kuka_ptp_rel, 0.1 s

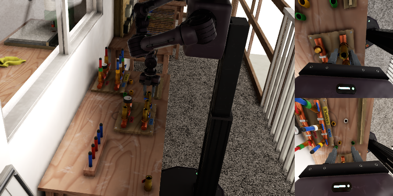R joints 78 73 -96 115 -76 -11 41, 380 -319 256, 0 0 -100, -100 -1 0, 46. L joints 66 -7 -114 82 -66 -20 -103, 295 -92 116, -1 0 -100, -98 21 1, 37. Torso joints 935. Base. Camera 188 1592 1097, 6 -86 -51, -99 -10 6

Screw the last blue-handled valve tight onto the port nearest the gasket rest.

L: PTP_REL {A1 -1.91, A2 0.63, A3 2.20, A4 -0.41, A5 -1.59, A6 -2.23, A7 11.31}
